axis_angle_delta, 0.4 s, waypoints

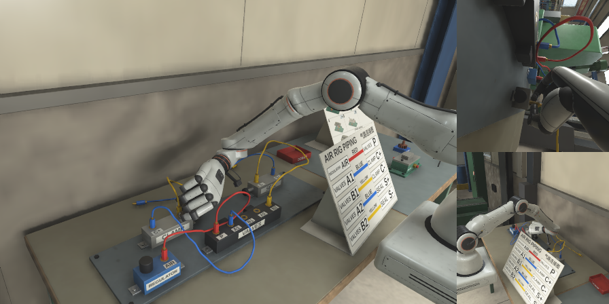R 667 397 59, 34 79 -52, -88 46 12, 0, tips 19 52 153, 26 79 157, 10 64 89, -15 61 79, -31 60 72. Base. Camera 2 839 627, 66 -63 -42, -67 -74 5

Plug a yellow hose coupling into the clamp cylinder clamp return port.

position: -0.1 0.0 0.5; rotation: -0.46 -0.89 0.01 4.1; thumb: 0.7 2.1 -1.1; index: 0.5 -2.3 -1.4; middle: 0.0 0.0 0.0; ring: 0.0 0.0 0.0; little: 0.1 0.0 0.0
base: 0.0 -0.1 0.0
